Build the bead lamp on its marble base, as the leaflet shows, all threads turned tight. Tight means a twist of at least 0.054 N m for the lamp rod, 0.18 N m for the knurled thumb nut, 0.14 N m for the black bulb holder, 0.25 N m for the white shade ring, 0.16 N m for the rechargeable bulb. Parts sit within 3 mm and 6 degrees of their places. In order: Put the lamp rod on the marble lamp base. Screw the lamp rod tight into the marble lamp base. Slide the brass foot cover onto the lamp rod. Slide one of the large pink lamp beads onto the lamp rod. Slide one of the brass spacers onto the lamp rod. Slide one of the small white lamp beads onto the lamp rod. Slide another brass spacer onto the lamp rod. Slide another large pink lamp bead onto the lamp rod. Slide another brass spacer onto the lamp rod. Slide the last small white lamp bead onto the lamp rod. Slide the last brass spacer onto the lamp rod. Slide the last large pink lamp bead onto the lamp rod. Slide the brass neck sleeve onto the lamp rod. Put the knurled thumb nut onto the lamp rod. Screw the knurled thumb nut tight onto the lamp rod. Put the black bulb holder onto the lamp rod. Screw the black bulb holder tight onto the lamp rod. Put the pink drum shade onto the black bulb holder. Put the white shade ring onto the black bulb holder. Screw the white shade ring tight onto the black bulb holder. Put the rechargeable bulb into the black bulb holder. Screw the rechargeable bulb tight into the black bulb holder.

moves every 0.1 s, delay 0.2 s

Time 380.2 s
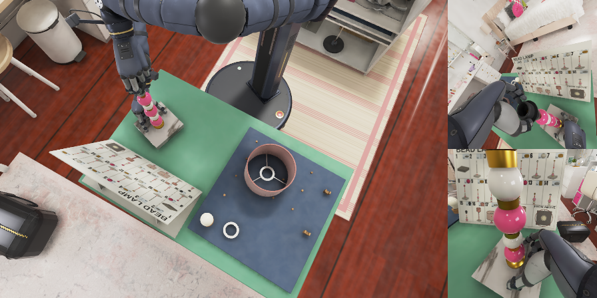C573 R435760360545581463436500423059t516496625i515597625m506543575r490541566l478539559e424687468 L437682357499600500466500594041t515482624i524425625m507425626r490460566l479461560e499610347

L499503500500485500500
Rt490501499 L499502499500497500500
hold
hold
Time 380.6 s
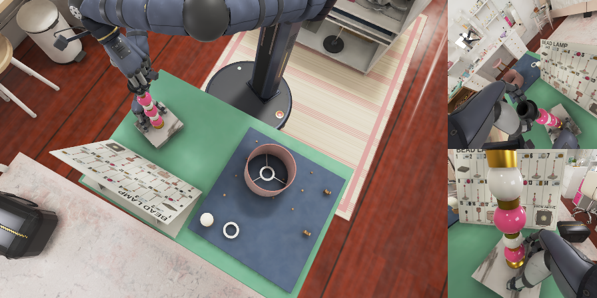C573 R435760359545581463436500423059t516496624i515597625m506543575r490541566l478539559e424687468 L437682357500600499428500570041t515482624i524425625m507425626r490460566l479461560e492616353

hold
hold
Rt490502499 L499502498501501500500t500495500i500505500m499506500
hold
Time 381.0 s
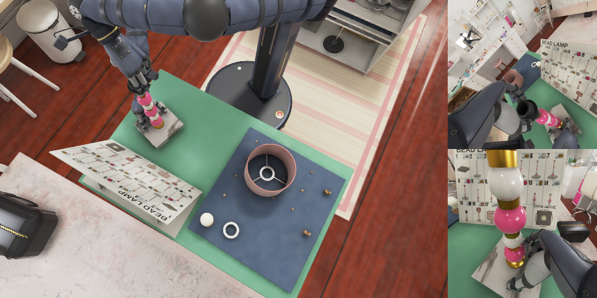C573 R435760359545581463436500423060t516496624i515597625m506543575r490541566l478539559e424687468 L437682357500600499428500570041t515482624i524425625m507425626r490460566l479461560e492616353

L499502499500501500500t500495500i500505500m500506500
Lt500501500i500505500m500501499
L499502499500501500500t500496499i500502499m500503498
Lt501484496i499507498m500508497r500500498l500500498
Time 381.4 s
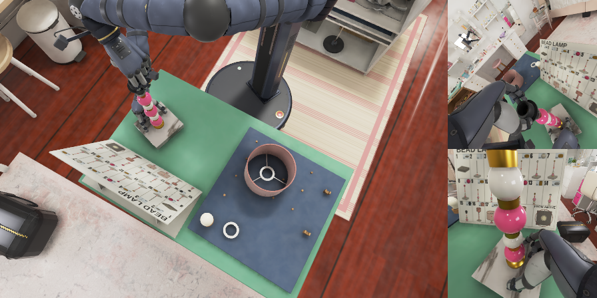C573 R435760360545581463436500423060t516496624i515597625m506543575r490541566l478539559e424687468 L437682357500600500429500571034t515479625i524430626m506430626r490460566l479461560e492616353

L498502499500501500500t502473493i498511497m500513496r500500497l501500497
L498502499500505500500t502471491i498513496m499514495
L499502498500525500500i498514496m499515495r500500497l501499497
Rt490502500 L499502498500546500500r500500497e520479486
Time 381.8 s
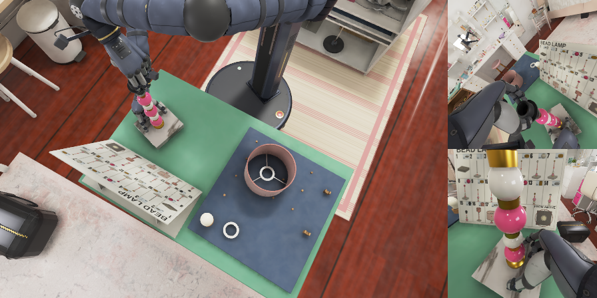C573 R435760360545581463436500423060t516496624i515597625m506543575r490541566l478539559e424687468 L437682357500600500430500572031t516477624i524431625m507430625r490460563l479461558e492615353

L499502498500556500500t501480495i499510498m500511497l500500498
L499502498500558500500t501478494i499511497m500512496r500500497l500500498
L499502498500558499500t501475492i499512497m500513495l500500498e536486471
L499502499500558499500t502472491i498514497m500514495r500499497l500499498
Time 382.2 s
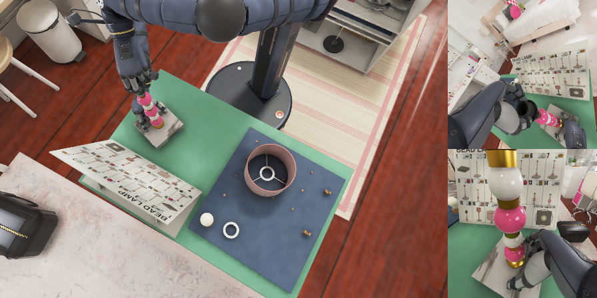C573 R435760360545581463436500423059t516497625i515598625m506543575r490541566l478539559e424687468 L437682357500600500490500599031t515477624i524431625m506431625r490460560l479460555e499609347

Ri498498500 L499502499501558500500l500499498e542498467
L499502498501557500500l500499498
L499502498501554500500r500499499e541510471
L499503498501550500500e534508479
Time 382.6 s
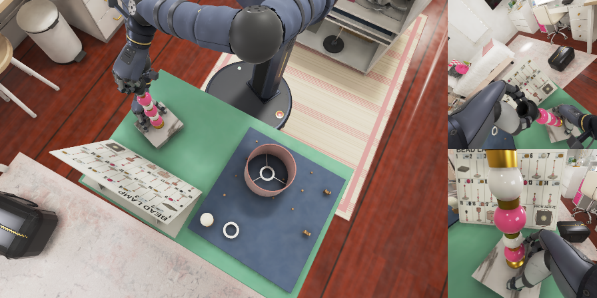C573 R435760360545581463436500423059t516496625i515597625m506543575r490541566l478539559e424687468 L437682357501600500569500572031t515477624i524431626m506431625r490459557l478459552e515606334

L499502498501545501500
L499502498501539501500t501473491i499514496r499499499l500499499e519511487
L498502498501536500500
L498502498501535500500e506531487
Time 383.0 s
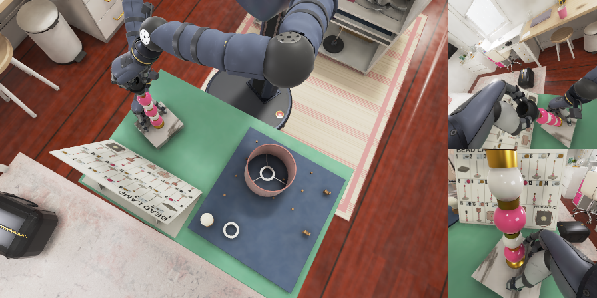C573 R435760359545581463436500423060t516496625i515597625m506543575r490541566l478539559e424687468 L438682357500600500600500503031t515477624i524431626m506431625r490458556l478459551e531612323

Ri499499501 L498502499501536500500e504550484
L498502498500537500500t501475493i498511497m499513496r500499500e496554489
L498502498500540500500t502473491i498512496m499514495e486554497
Re504507503 L498502498500546500500t502474492m500513495e476549505
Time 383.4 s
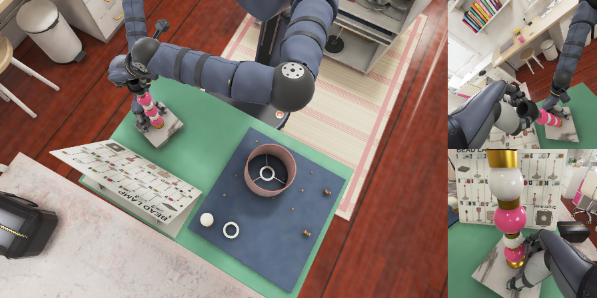C573 R435760359545581463436500423059t516496625i515597626m506543575r490541566l478539559e424687468 L437683357500600500591500458031t515477624i525432625m506431625r490458556l478458551e532624318

L498503498500551499500t502472491i498513496m500514495
Ri499499499 L498503498500555499500
L499502499500554500500
L499502500500535500500t498473491i498515496
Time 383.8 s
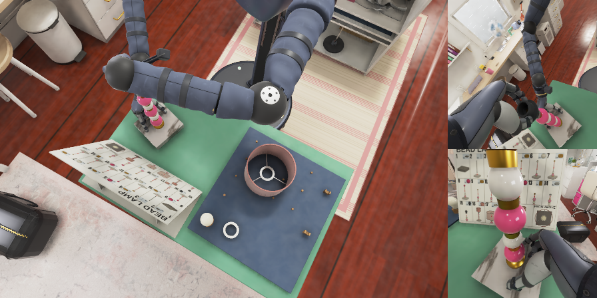C573 R435760360545581463436500423059t516496625i515597626m506543575r490541566l478539559e424688468 L437683357500600500543500410031t517477624i524431625m506431625r490457556l478458550e524643320

Rt489502499 L500502499500514499500
Ri498500500 Lt494472491m500511496
L500502499
L500502499499500500500t495479494i500512497m501508497
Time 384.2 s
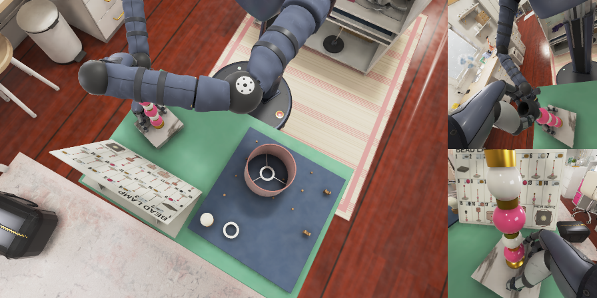C573 R434760360545581463436500423060t517496624i516597625m506543575r490541566l478539559e424688468 L437683357500600501503501400030t520477624i523430625m505433625r490457556l478458550e511645327

Rt489503499i498499500 L500502499499497500500t498493499i500504499m500503499
L500502499500495500500t500501500i500499500m500499500
L500502499500494500500t500502500i500498500m500498500
L500502498500493500500t500502500i500496500m500497500
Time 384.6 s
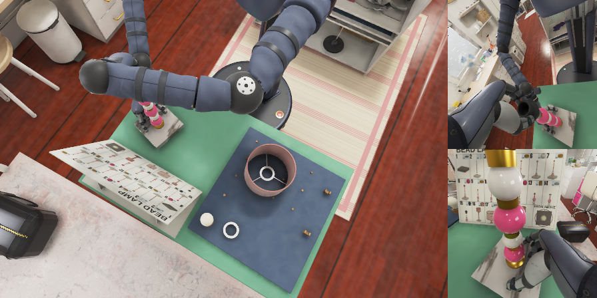C573 R434760360545581463436500423060t516496624i515597625m506543575r490541566l478539559e424688469 L437683357500600500507500400032t520478624i523430625m505432625r490457556l478458550e512645327

Ri498499500 L499502498500494500500t500503500i500496500m500496500
L499500499500495500500t498504500i500496500m501493500r500502504l501502503
Rt489503500 L499490499t496503500r500501503l500501503e502488498
L501482497500498500500r500502507l501502506
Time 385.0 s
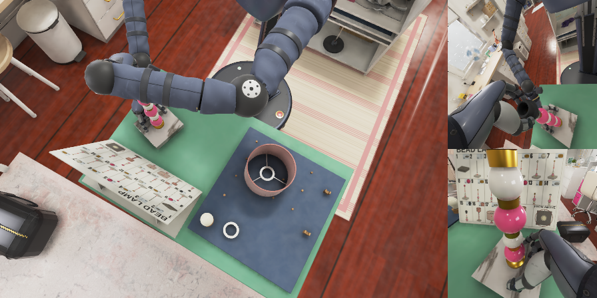C573 R435760360545581463436500423060t516496624i515598625m506543575r490541566l478539559e424688468 L437682357500600500515500401039t520481624i523425625m505428625r490457556l478458551e514646325

L514486490499493499500t497500500m500499500r500500504l500501503
L529497482497486498500r500500504l501502504
Rt488503499 L540510474496481498500i501500500r500500502l501501503
L546520471496479498500t499500500r500500502e560502478
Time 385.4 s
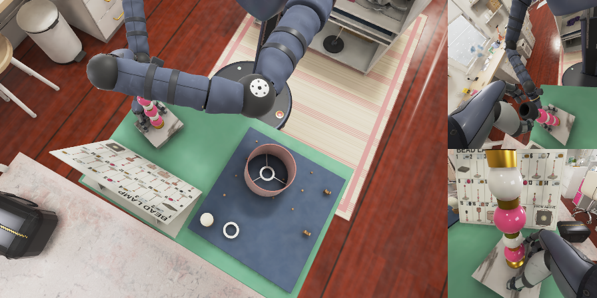C573 R435760360545581463436500423059t516496625i515597625m506543575r490541566l478539559e424688468 L442677355501600498524498403045t516483624i523424625m506423626r490459562l478460556e518642323

L547525471497478497500r500500502e564502483
L546526471497478497500l500500501
L545527472496478496500r500501501
L545529472496479496500r500501501
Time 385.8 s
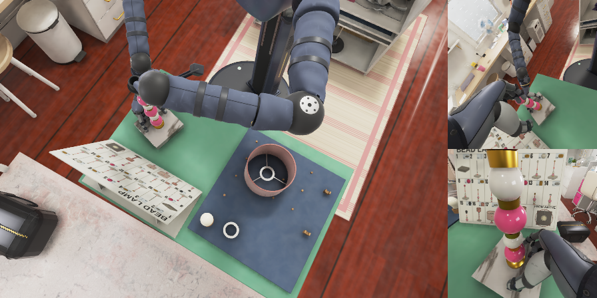C573 R435760359545581463436500423060t516496624i515597625m506543575r490541566l478539559e424688468 L462684343505600493553492415045t515483624i524424625m506423626r490459565l479461559e543643314

L544530472497479496500
L544531472498478496500
L543532472498478496500
L542533473497478495500
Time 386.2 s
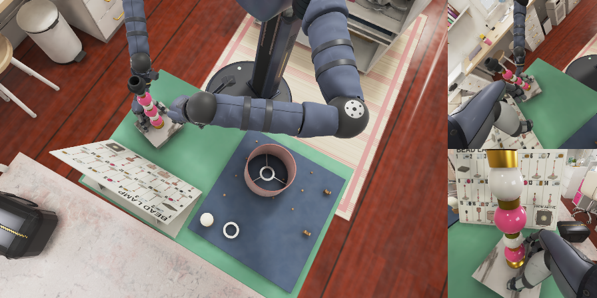C573 R435760360545581463436500423060t516496624i515598625m506543575r490541566l478539559e424688468 L482696331513599491576484437045t515483624i524424625m506423626r490460566l479461559e567645313

L541534473497478495500
L541535473498479495500
L541536473499479495500
L540536473498479495500
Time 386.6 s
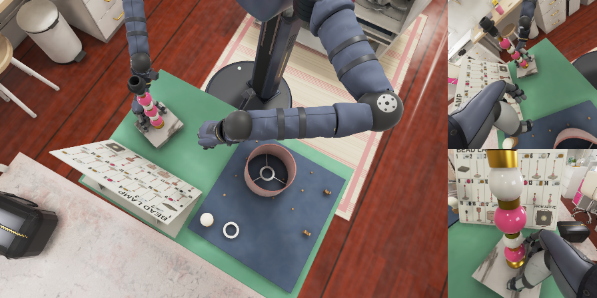C573 R435760360545581463436500423060t516496624i515598625m506543575r490541566l478539559e424688468 L501709320522597493591477466045t515483624i524424625m506423626r490460566l479461559e587646317

L536533476498481495500
Ri499498501 L530529481499484496500
L517526488499490498500
L506523494
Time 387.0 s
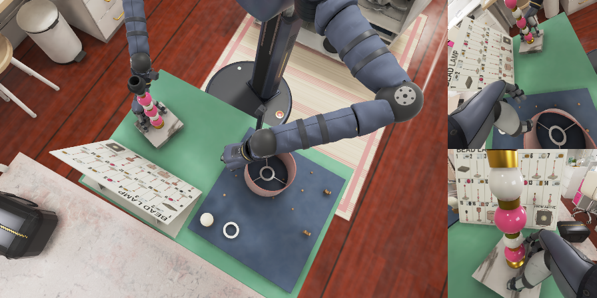C573 R435760360545581463436500423059t516496624i515598625m506543575r490541566l478539559e424688468 L518723310530595499595470494045t515483624i524424625m506423626r490460566l479461559e598646323

Ri499498500 L500515498
hold
hold
hold
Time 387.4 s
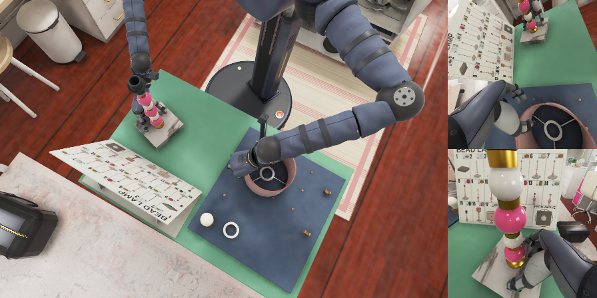C573 R435760359545581463436500423059t516496624i515597626m506543575r490541566l478539559e424688469 L522730307531595500595469500045t515483624i524424625m506423626r490460566l479461559e600646323

Ri499499500 L498510499t500495500i500505500m500509500
Rt488504500 L498518499m500511500
L498521499t500495500i500505500m501506500
L498520499t500496500i500505500m500504500
Ri499499499 L499519500t500496500i500505500e493501496
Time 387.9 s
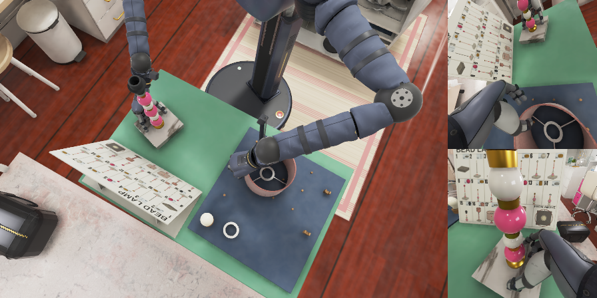C573 R435760360545581463436500423059t516496624i515597626m506543575r490541566l478539559e424688468 L521733308531595500595469500036t515480624i524427625m506430626r490460566l479461559e598647323

L499516499t500496500
L498510498t500497499m500502499
Lt500491498i499504499m500504498r500500498l500499498
Rt489504499i499498501 Lt500499500i500501500m500499500r500499500l500499500
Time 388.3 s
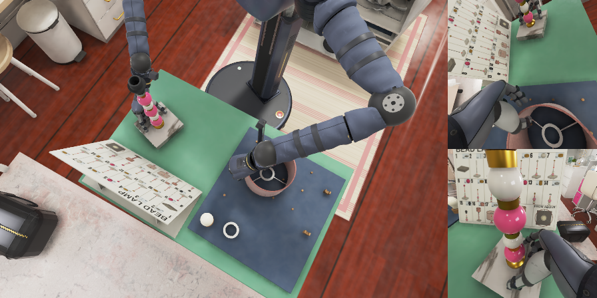C573 R435760359545581463436501423059t516496625i515598625m506543575r490541566l478539559e424687468 L521741307531595500595469500026t515475625i524433625m506434626r490460566l479461559e595649321

Lr500500501l500500501
Lr500500501
Li500499500
Lt500496500i500504500m500504500
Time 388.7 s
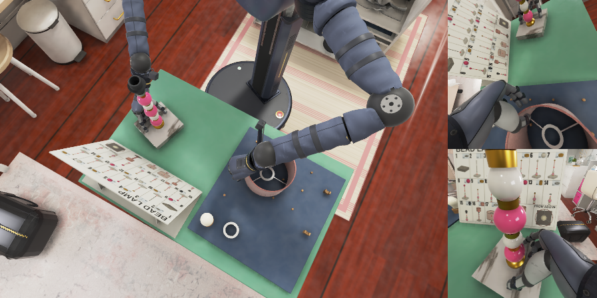C573 R435760360545581463436500423059t516496625i515598625m506543575r490541566l478539559e424687468 L521741308531595500595469500022t515472624i524435625m506434625r490459566l478461559e595649321

Lt500495500i500505500m500505500
L499502499500499500500t500495500m500505500
Lt500496500i500505500m500505500
Lt500496500i500505500m500505500
